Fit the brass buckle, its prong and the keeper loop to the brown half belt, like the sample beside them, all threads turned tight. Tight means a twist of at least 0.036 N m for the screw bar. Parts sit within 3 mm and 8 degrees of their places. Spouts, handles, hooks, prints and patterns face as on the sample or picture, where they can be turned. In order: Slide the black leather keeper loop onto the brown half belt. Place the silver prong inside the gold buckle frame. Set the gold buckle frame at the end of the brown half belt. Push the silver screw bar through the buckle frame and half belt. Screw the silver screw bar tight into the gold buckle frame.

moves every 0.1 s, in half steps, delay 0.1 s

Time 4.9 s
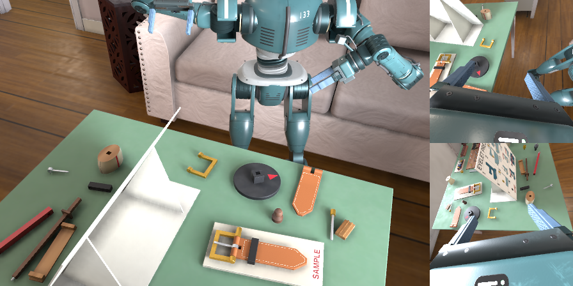C542 R465651542489564424402505518110e433662630 L578685518421562500525532592110e670697553

hold
B500499500
B501496500
B501492500
B502488500
B502485500
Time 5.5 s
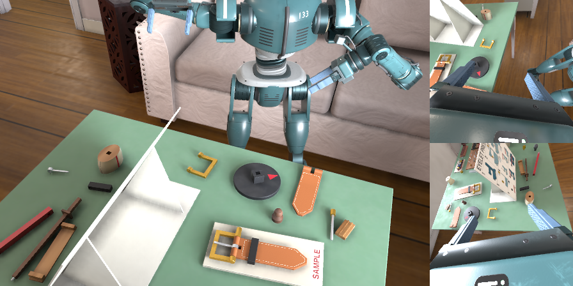C542 R464651542489564424402505518110e432662630 L576685518421562500524532592110e668697553

B503481500
B504478500
B504474499
B504472499
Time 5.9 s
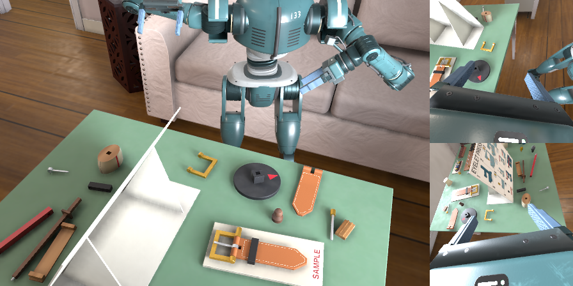C542 R456651541489564424402505518110e424662628 L568685517421562499524532591110e660697552

B505469500
B506467500
B506466500
B506464499
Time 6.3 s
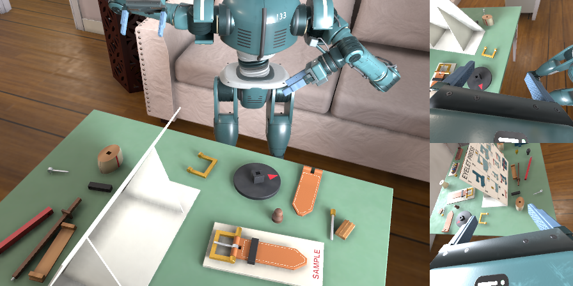C542 R442651539489564424402505518110e410662626 L555685515421562500525532591110e646697549

B506463499
B506462500
B506462500
B506462500
